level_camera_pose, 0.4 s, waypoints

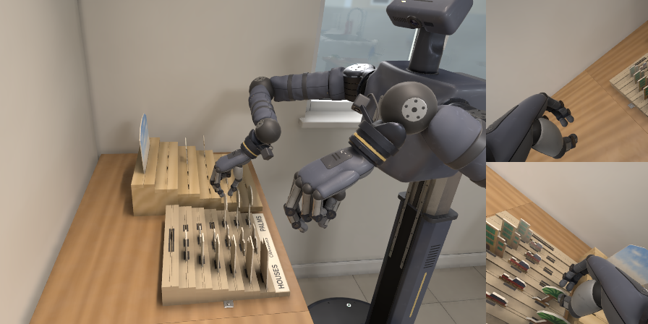R -19 579 953, -6 100 -2, -99 -6 -13, 10, tips 15 34 124, 23 59 125, 6 60 125, -10 43 57, -22 41 52. L 132 347 495, 0 100 0, 99 0 15, 19, tips 15 -30 124, 24 -64 125, 7 -64 125, -10 -40 66, -21 -39 60. Base. Camera 1549, 2 45 89, 100 -6 0
R495645488494600498401494487010t500500500i500500500m500500500r500500500l500500500 L533587374500600500599500515019t500500500i500500500m500500500r500500500l500500500 B500500500

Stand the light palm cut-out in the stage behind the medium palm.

R489634500495600499401495486019t500496500i501504500m500504500r500499507l501499506 Li500501500l499500500
